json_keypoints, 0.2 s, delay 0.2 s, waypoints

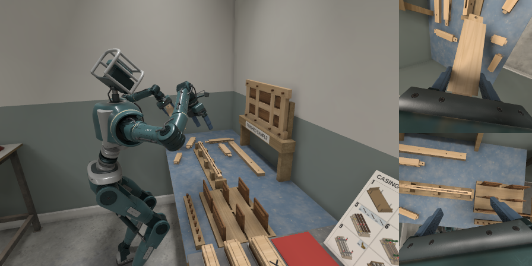R 387 -333 351, 41 -11 -91, 5 -99 14, 110. L 446 290 287, 55 0 -84, -81 26 -53, 60. Base. Camera -124 -1293 692, 43 84 -33, 89 -46 -3
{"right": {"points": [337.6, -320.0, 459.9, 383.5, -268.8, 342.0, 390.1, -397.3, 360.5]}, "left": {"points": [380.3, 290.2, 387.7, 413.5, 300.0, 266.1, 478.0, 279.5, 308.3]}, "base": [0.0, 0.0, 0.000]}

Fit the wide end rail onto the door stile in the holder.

{"right": {"points": [336.9, -320.7, 460.1, 382.8, -269.5, 342.2, 389.5, -398.0, 360.7]}, "left": {"points": [386.7, 255.0, 383.1, 435.3, 267.6, 268.7, 481.9, 231.0, 305.7]}, "base": [0.7, 0.0, 0.000]}
